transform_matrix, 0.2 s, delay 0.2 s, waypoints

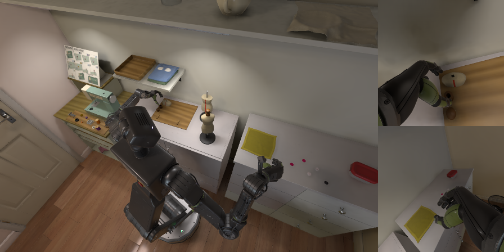R 403 -459 339, 70 42 -58, 51 -86 -1, 27, tips 15 26 124, 21 68 126, 4 68 125, -12 68 121, -28 71 110. L 521 520 82, 22 -29 -93, -88 -47 -7, 76, tips 15 -2 125, 24 -92 126, 6 -92 125, -10 -40 66, -21 -39 60. Base. Camera -101 -452 1147, 42 44 -80, 65 -76 -7
right matrix: 0.504 0.507 0.699 0.403 0.288 -0.862 0.418 -0.459 0.814 -0.010 -0.580 0.339; gripper: 0.027; thumb: 0.015 0.026 0.124; index: 0.021 0.068 0.126; middle: 0.004 0.068 0.125; ring: -0.012 0.068 0.121; little: -0.028 0.071 0.110
left matrix: 0.414 -0.883 0.224 0.521 -0.835 -0.466 -0.292 0.520 0.362 -0.066 -0.930 0.082; gripper: 0.076; thumb: 0.015 -0.002 0.125; index: 0.024 -0.092 0.126; middle: 0.006 -0.092 0.125; ring: -0.010 -0.040 0.066; little: -0.021 -0.039 0.060
base: 0.000 0.000 0.000

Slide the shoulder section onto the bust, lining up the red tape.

right matrix: 0.497 0.506 0.705 0.403 0.289 -0.863 0.415 -0.460 0.818 -0.003 -0.575 0.339; index: 0.021 0.069 0.126; middle: 0.003 0.068 0.125
left matrix: 0.235 -0.968 0.089 0.560 -0.900 -0.251 -0.356 0.518 0.367 0.003 -0.930 0.075; gripper: 0.077; thumb: 0.015 -0.001 0.124; middle: 0.006 -0.093 0.125; ring: -0.010 -0.041 0.065; little: -0.022 -0.040 0.059
